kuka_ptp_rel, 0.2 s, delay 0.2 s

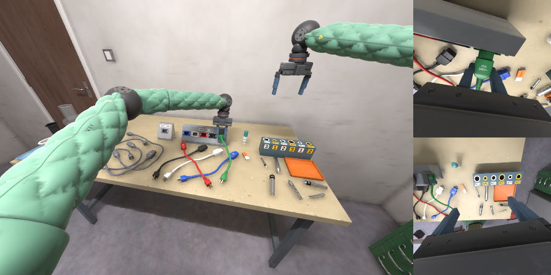R joints 123 51 -107 92 -70 98 -141, 799 -364 373, 0 0 -100, 0 -100 0, 110. L joints 99 10 -107 68 -65 90 -135, 866 -82 86, -27 5 -96, -17 -98 0, 34. Torso joints 564. Camera 153 -3 543, 84 1 -55, 1 -100 0

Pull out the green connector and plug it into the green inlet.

R: PTP_REL {A1 -0.03, A2 -0.03, A3 -0.01, A4 -0.07, A5 0.00, A6 0.00, A7 -0.04}
L: PTP_REL {A1 -0.35, A2 -0.19, A3 0.07, A4 -0.72, A5 -0.29, A6 -0.38, A7 -0.62}
L: GRIP(23.9)
